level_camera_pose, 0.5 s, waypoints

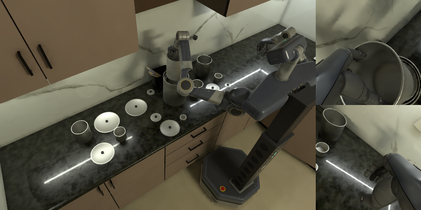R 769 980 1339, 0 100 0, -54 0 84, 34, tips 15 23 124, 21 72 126, 4 71 126, -12 72 122, -28 74 109. L 112 907 1177, 5 99 -13, 37 -14 -92, 96, tips 23 8 124, 23 -115 120, 6 -110 128, -10 -40 66, -21 -39 59. Base. Camera 1321, -1 77 64, 100 2 0
R692745585500600500446500584034t500500500i500500500m500500500r500500500l500500500 L528727544505599487537486408096t500500500i500500500m500500500r500500500l500500500 B500500500

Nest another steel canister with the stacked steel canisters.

R692745585500600500446500584033t500501500l500499500 L529733546505599487537486408096t503528485i501492495m497481492l500500501
